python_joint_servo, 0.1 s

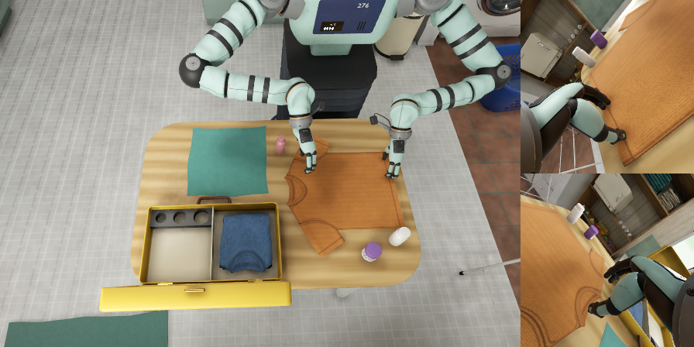R joints 64 59 -68 129 53 -90 104, 475 -132 109, 17 -1 -99, 97 20 17, 51, tips 13 7 105, 17 71 105, 4 71 105. L joints 51 53 -67 122 50 -93 110, 448 148 13, 1 0 -100, -100 1 -1, 51, tips 12 -8 105, 17 -71 105, 3 -71 105. Torso joints 237. Base. Camera 960 -288 981, -46 2 -89, 3 100 1
right.servo_j([1.118, 1.038, -1.185, 2.247, 0.923, -1.566, 1.810])
right.gripper.move(0.051)
right.move_thumb(0.013, 0.007, 0.105)
right.move_index(0.017, 0.071, 0.105)
right.move_middle(0.004, 0.071, 0.105)
left.servo_j([0.893, 0.931, -1.172, 2.127, 0.866, -1.624, 1.923])
left.gripper.move(0.051)
left.move_thumb(0.012, -0.008, 0.105)
left.move_index(0.017, -0.071, 0.105)
left.move_middle(0.003, -0.071, 0.105)
torso.move(0.237)
base.move(0.000, 0.000, 0.000)

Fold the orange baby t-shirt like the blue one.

right.servo_j([1.118, 1.030, -1.178, 2.250, 1.078, -1.693, 1.954])
right.gripper.move(0.052)
right.move_index(0.018, 0.072, 0.106)
right.move_middle(0.004, 0.072, 0.105)
left.servo_j([0.891, 0.930, -1.174, 2.123, 0.864, -1.621, 1.923])
left.move_thumb(0.013, -0.008, 0.105)
left.move_index(0.018, -0.071, 0.105)
left.move_middle(0.004, -0.071, 0.105)
